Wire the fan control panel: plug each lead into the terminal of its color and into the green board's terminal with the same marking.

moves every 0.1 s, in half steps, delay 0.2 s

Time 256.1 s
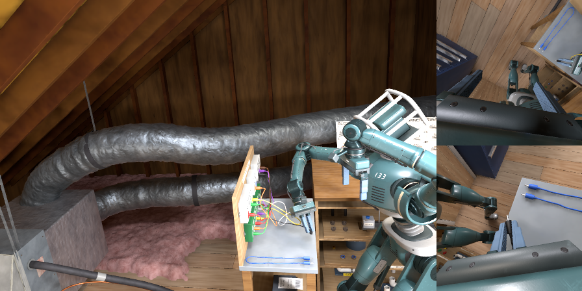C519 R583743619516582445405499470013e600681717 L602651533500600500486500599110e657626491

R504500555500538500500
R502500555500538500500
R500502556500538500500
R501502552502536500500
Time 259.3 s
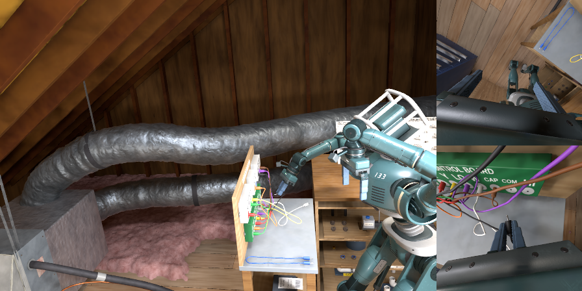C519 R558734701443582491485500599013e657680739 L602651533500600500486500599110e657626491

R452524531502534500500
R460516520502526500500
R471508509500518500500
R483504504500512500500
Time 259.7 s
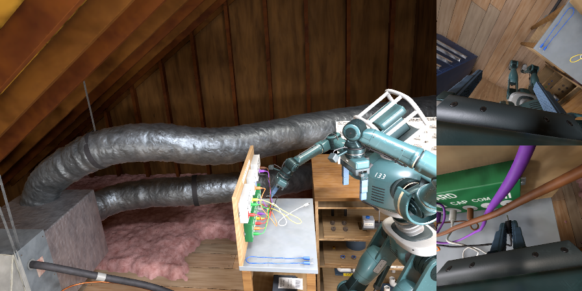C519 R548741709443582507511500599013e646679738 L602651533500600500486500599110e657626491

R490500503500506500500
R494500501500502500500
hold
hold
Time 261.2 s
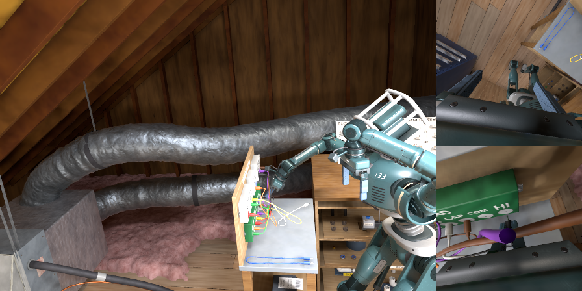C519 R544741710444582511519500598013e639679737 L602651533500600500486500599110e657626491

R490500501
R488500501
R488500503
R488498503
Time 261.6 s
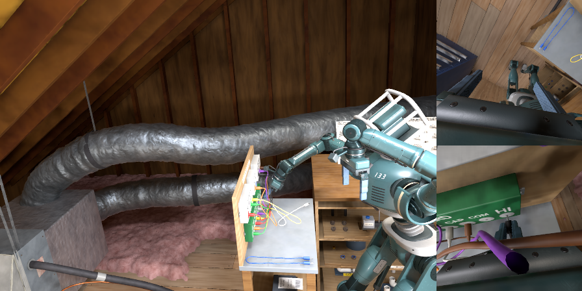C519 R542741710444582511519500598013e637679737 L602651533500600500486500599110e657626491

R486498503
R483498504
R483498504
R481498504
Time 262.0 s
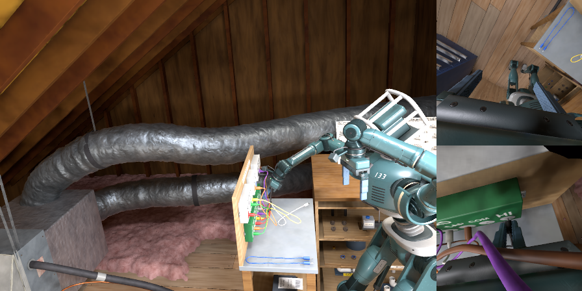C519 R540742710444582511519500598013e635679736 L602651533500600500486500599110e657626491

R477498506
R475498505
R475498505
R471498507
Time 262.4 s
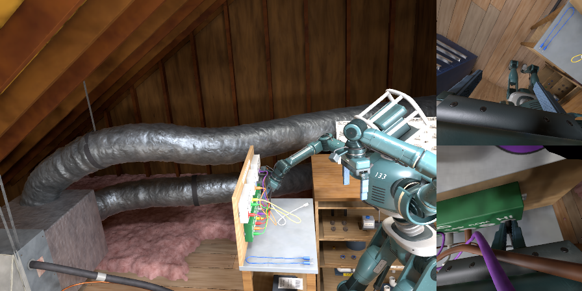C519 R538742711445583511519500598013e634679736 L602651532499600500486500599110e657626491

R467498507
R496504502500500500500
R496502502502500504500
hold
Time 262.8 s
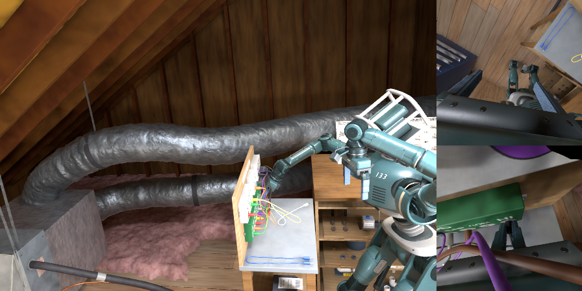C519 R538742711446584511519500598013e633679736 L603651532499600500486500599110e657626491

hold
hold
hold
R494498499500500502500
R496498500
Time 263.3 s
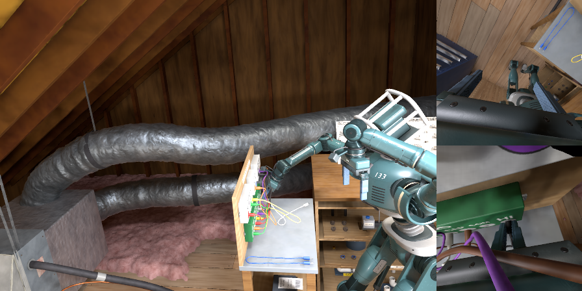C519 R538742711445583511519500598013e634679736 L602651533500600500486500599110e657626491

R500498500
hold
hold
R500498500500500502512
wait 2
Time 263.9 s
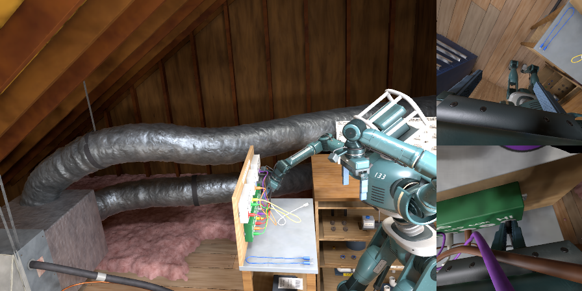C519 R538742711444582511519500598013e634679736 L602651533500600500486500599110e657626491

hold
R502500498
R512496497500498496500
R523488496499496494500
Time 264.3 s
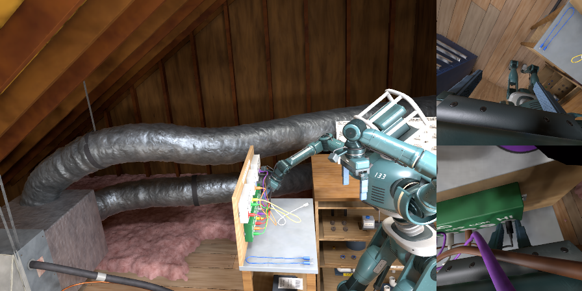C519 R538741711443582511519500598025e635679736 L602651533500600500486500599110e657626491

R531480495497494488500
R535474496498490482500
R543472494497486476500
R549474493497484472500
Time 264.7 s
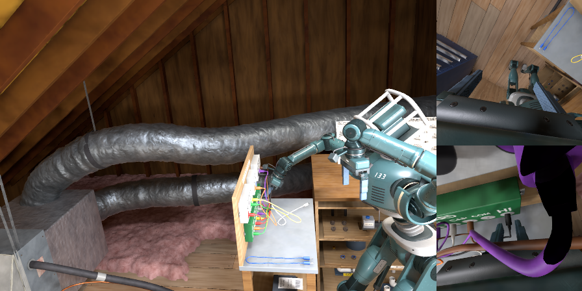C519 R544738710449585508516500599025e638679737 L602651533500600500486500599110e657626491

R553480493497482470500
R557488496497482468500
R559496498499482468500
R559500498501480470500
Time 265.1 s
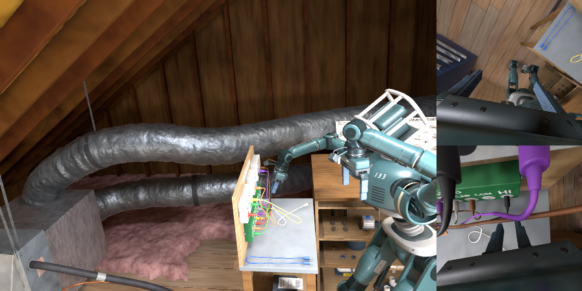C519 R555733708467594501503500600025e641678737 L602651533500600500486500599110e657626491

R559504498501480468500
R558508500503482468500
R558514500505484468500
R560516500505482468500
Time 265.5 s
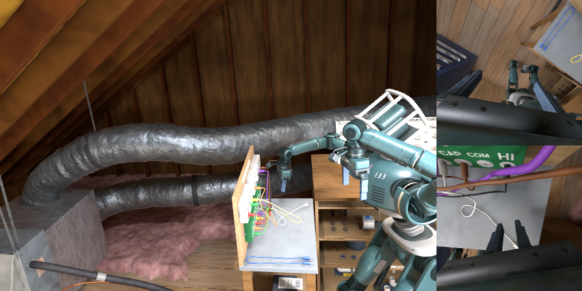C519 R568733708490600499489500599025e642678738 L602651533500600500486500599110e657626491

R560520500505482468500
R558522500507482471500
R556526502509482471500
R554528502509482469500
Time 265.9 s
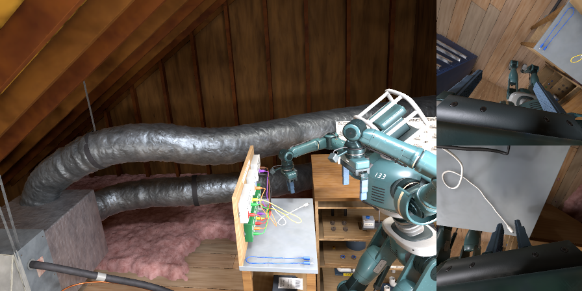C519 R581737708513599503476500597025e641678737 L602651533500600500486500599110e657626491

R552534501511482469500
R550538503511482471500
R540538502513482471500
R528536501513482473500
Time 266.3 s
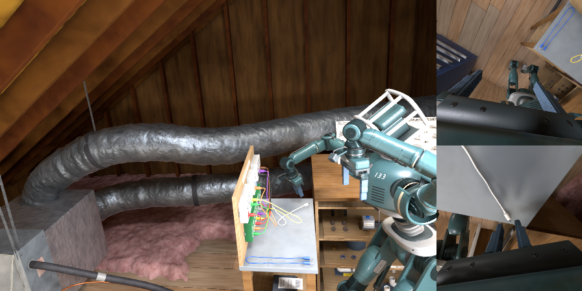C519 R592744709534593514462500593025e638679737 L602651533500600500486500599110e657626491

R516528502510486479500
R508518501507492487500
R502508500505496492500
R500504500e488496499
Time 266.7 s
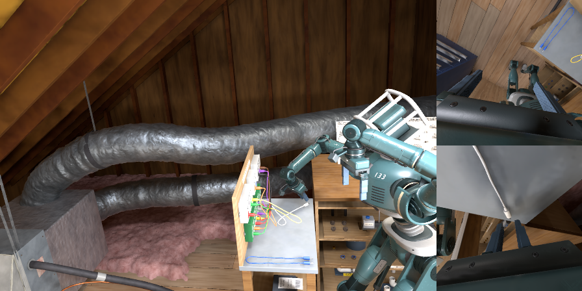C519 R598750709548584526452500588025e631681735 L602651533500600500486500599110e657626491

R500502500500498498500
hold
hold
hold
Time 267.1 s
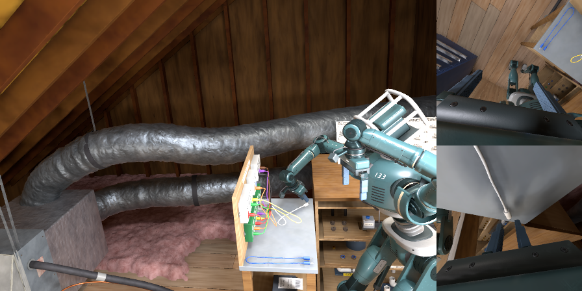C519 R598751709549582528450500587025e628680734 L602651533500600500486500599110e657626491

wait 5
R502512500500498500500
R504524500500494500500
R504528500
R502528500
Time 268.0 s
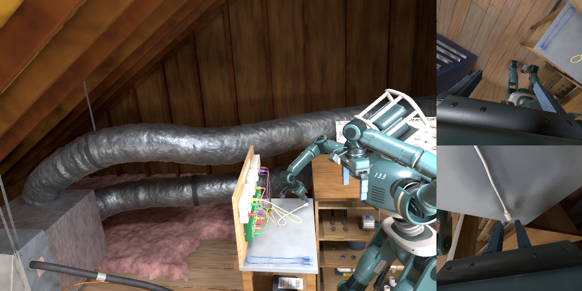C519 R598753709549582529449500586025e628681734 L602651533500600500486500599110e657626491

R498524500
R500518500
R500510500
R500506500
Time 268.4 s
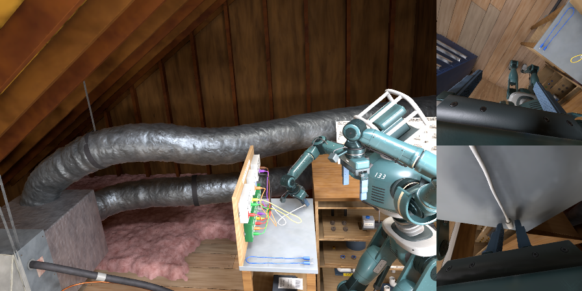C519 R598758709549582530448500585025e626682733 L602651533500600500486500599110e657626491

hold
R500502500
R500502500500500500475
hold
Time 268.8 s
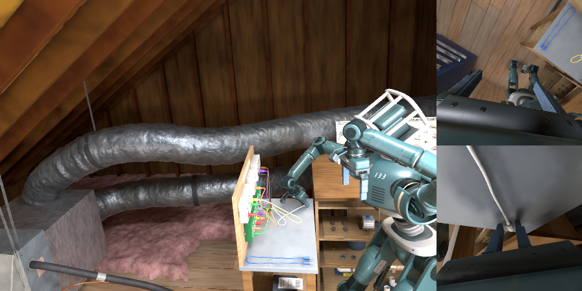C519 R599759709549582530448500585025e626682733 L602651533500600500486500599110e657626491

hold
hold
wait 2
R500490502500498500500
R500478502500496502500
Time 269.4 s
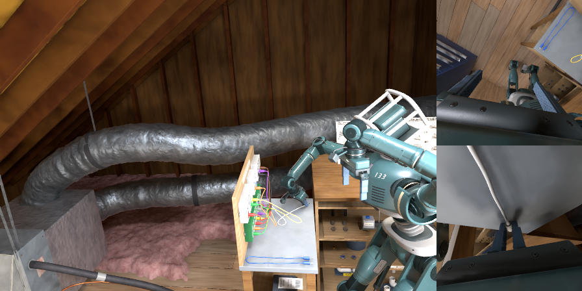C519 R599759709549582530448500585012e626682733 L602651532500600500486500599110e657626491

R498466502498484504500
R494458501498474504500
R492460501498468504500
R492466501498470504500
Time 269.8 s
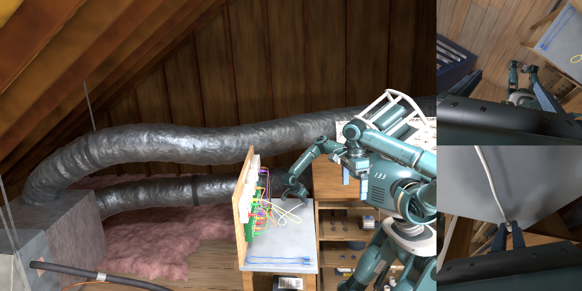C519 R598754710544583533441500581012e628681734 L602651533500600500486500599110e657626491

R496480502498482502500
hold
hold
hold
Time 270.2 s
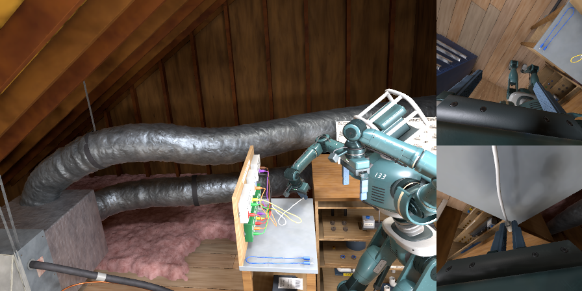C519 R597748710537585538428500569012e631680735 L602651533500600500486500599110e657626491

R499486492500492500500
R498468480500482500500
R494446463500472500500
R491432453502466498500
R489436451502466498500e461480486 Le500500500
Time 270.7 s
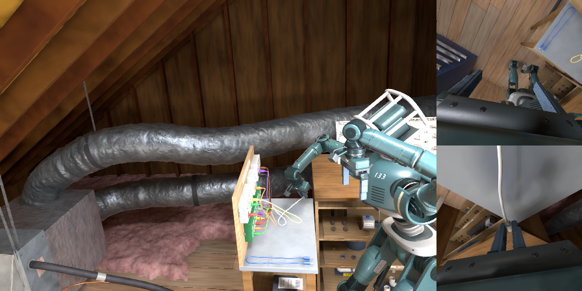C519 R597745708534585541424500565012e631680735 L602651533500600500486500599110e657626491

R489448455500470498500e462468482
R486450456500472500500e460458480
R481446448500470500500e449448469
R475442435502464498500e438440459
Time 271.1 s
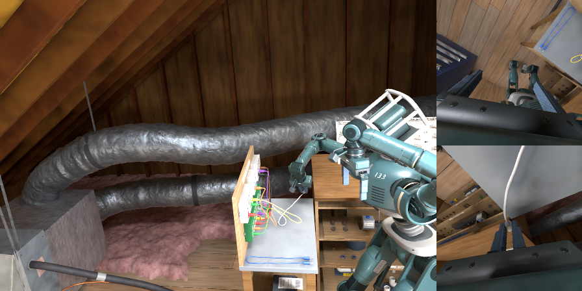C519 R594732698524584548410500544012e623676732 L602651533500600500486500599110e657626491

R471444429502462498500e437432449
R470446426500462500500e446422442
R466450426500462500500e454414437
R464454424500460500500e459424431
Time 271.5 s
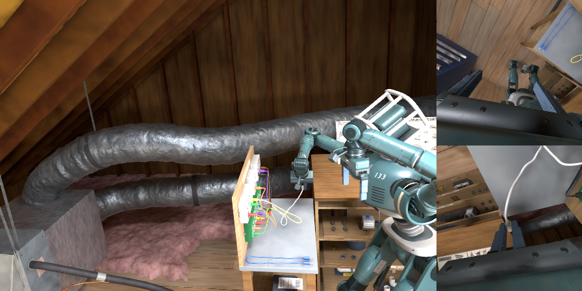C519 R589720685511584554402500519012e611663724 L602651532500600500486500599110e657627491

R460458423500460500500e467432428
R458462423500460500500e473440427
R454466423500460500500e475456433
R454468421500462500500e474472439
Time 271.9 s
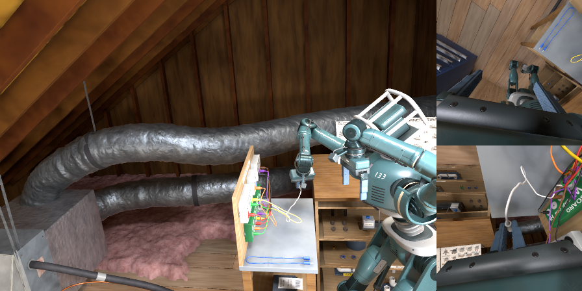C519 R581709669495583555401500490012e602646708 L602651533500600500486500599110e657626491

R452474423500462500500e474482439
R448478422500460502500e478486445
R446482422500460502500e479490448
R446486424500460502500e481496450
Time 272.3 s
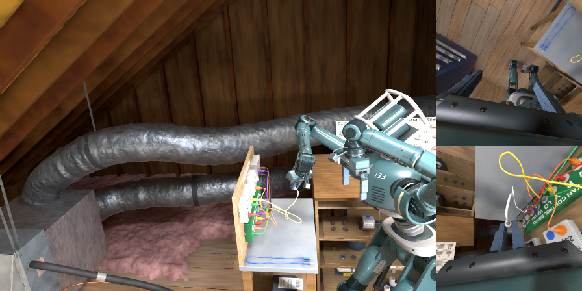C519 R571702652479583552408501462012e596638694 L602651533500600500486500599110e657626491

R441490425500460502500e483500454
R439494427498460502500e482504456
R437498429500460502500
R433504433500460502500
